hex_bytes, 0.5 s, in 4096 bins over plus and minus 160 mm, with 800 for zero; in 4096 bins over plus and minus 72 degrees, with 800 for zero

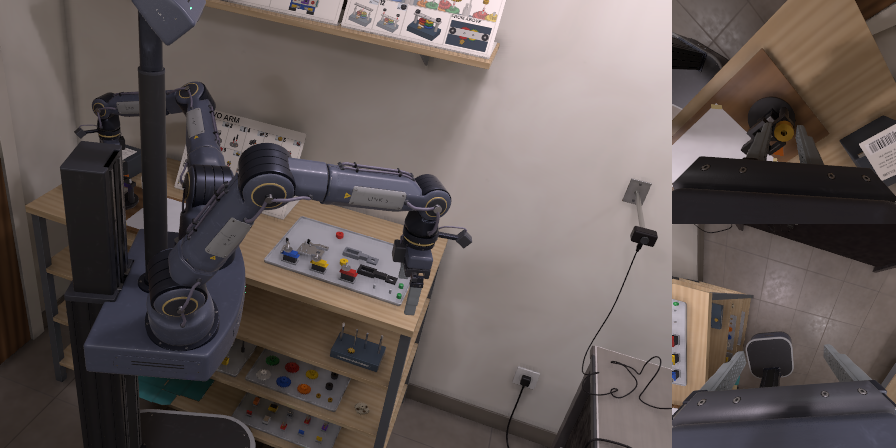R 247 776 1032, 0 100 0, 1 0 -100, 110. L -603 1011 1821, 0 100 0, -44 0 90, 34. Base. Camera 1136, 7 52 85, 99 -13 0

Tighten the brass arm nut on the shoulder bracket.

8008008008008008000008038038018068011B5B12800800800
